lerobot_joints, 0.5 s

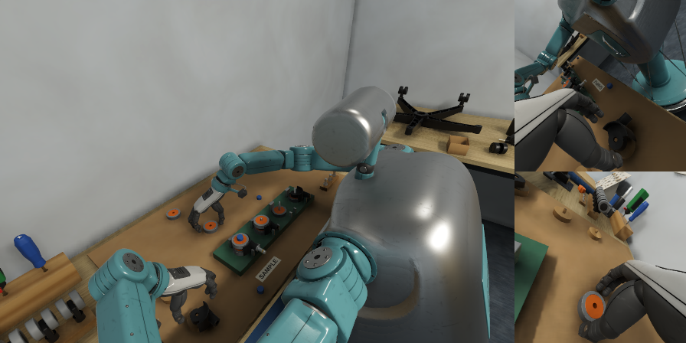R joints 99 1 -72 77 64 -68 14, 608 126 28, 0 0 -100, 53 85 0, 59, tips 15 9 125, 22 82 125, 4 83 125. L joints 77 93 -48 115 130 -85 -74, 411 357 69, 0 0 -100, 13 99 0, 66, tips 15 -6 125, 22 -87 126, 4 -87 125. Torso joints 72. Base. Camera 79 534 630, 52 -67 -53, -81 -59 -4
{"right_j1.pos": 99.3, "right_j2.pos": 1.4, "right_j3.pos": -72.1, "right_j4.pos": 76.9, "right_j5.pos": 63.9, "right_j6.pos": -67.6, "right_j7.pos": 14.3, "right_grip.pos": 61, "right_thumb_x.pos": 14.9, "right_thumb_y.pos": 8.7, "right_thumb_z.pos": 124.6, "right_index_x.pos": 21.5, "right_index_y.pos": 82.4, "right_index_z.pos": 125.4, "right_middle_x.pos": 3.9, "right_middle_y.pos": 82.5, "right_middle_z.pos": 125.2, "left_j1.pos": 77.3, "left_j2.pos": 92.5, "left_j3.pos": -48.3, "left_j4.pos": 115.4, "left_j5.pos": 129.6, "left_j6.pos": -84.6, "left_j7.pos": -73.9, "left_grip.pos": 69, "left_thumb_x.pos": 14.8, "left_thumb_y.pos": -6.3, "left_thumb_z.pos": 124.8, "left_index_x.pos": 21.5, "left_index_y.pos": -87.2, "left_index_z.pos": 125.8, "left_middle_x.pos": 3.8, "left_middle_y.pos": -87.0, "left_middle_z.pos": 125.2, "t1.pos": 72.3, "forward.pos": 0.0, "left.pos": 0.0, "turn_left.pos": 0.0}

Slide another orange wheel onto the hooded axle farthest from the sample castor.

{"right_j1.pos": 99.1, "right_j2.pos": 1.5, "right_j3.pos": -72.2, "right_j4.pos": 77.0, "right_j5.pos": 63.8, "right_j6.pos": -67.5, "right_j7.pos": 14.4, "right_grip.pos": 44, "right_thumb_x.pos": 15.0, "right_thumb_y.pos": 16.2, "right_thumb_z.pos": 124.6, "right_index_x.pos": 21.5, "right_index_y.pos": 72.6, "right_index_z.pos": 125.5, "right_middle_x.pos": 3.9, "right_middle_y.pos": 72.8, "right_middle_z.pos": 125.2, "left_j1.pos": 77.3, "left_j2.pos": 92.5, "left_j3.pos": -48.4, "left_j4.pos": 115.4, "left_j5.pos": 129.6, "left_j6.pos": -84.6, "left_j7.pos": -73.9, "left_grip.pos": 68, "left_thumb_x.pos": 14.8, "left_thumb_y.pos": -6.7, "left_thumb_z.pos": 124.8, "left_index_x.pos": 21.5, "left_index_y.pos": -87.4, "left_index_z.pos": 125.8, "left_middle_x.pos": 3.8, "left_middle_y.pos": -87.2, "left_middle_z.pos": 125.3, "t1.pos": 72.4, "forward.pos": 0.0, "left.pos": 0.0, "turn_left.pos": 0.0}
